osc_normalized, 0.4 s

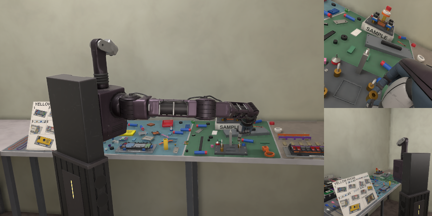R 536 -424 85, -10 24 -97, 94 35 -1, 4, tips 13 26 104, 14 49 105, 6 37 53, -8 36 47, -18 35 43. Base. Camera -849 -1158 669, 72 64 -26, 65 -75 -5

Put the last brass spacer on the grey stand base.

[0.006, -0.018, -0.021, -0.001, 0.000, -0.010, 1.00, 0.004, 0.006, 0.002, 0.002, 0.000, 0.003, 0.000, 0.000, 0.013, 0.000, -0.001, 0.007, 0.000, 0.000, 0.000, 0.000, 0.000, 0.000]
